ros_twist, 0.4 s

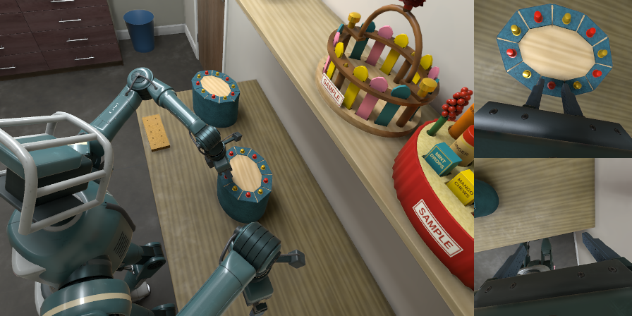R 385 -288 413, 0 0 -100, 0 -100 0, 110. L 499 143 201, 34 0 -94, 0 -100 0, 34. Base. Camera 263 -437 1080, 26 56 -79, 94 -33 7

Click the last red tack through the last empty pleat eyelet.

right_twist: {linear: {x: 0.000, y: 0.000, z: 0.000}, angular: {x: 0.00, y: 0.00, z: 0.00}}
right_gripper: {position: 0.110}
left_twist: {linear: {x: 0.000, y: 0.000, z: -0.047}, angular: {x: 0.00, y: 0.00, z: 0.00}}
left_gripper: {position: 0.034}
cmd_vel: {linear: {x: 0.000, y: 0.000}, angular: {z: 0.000}}
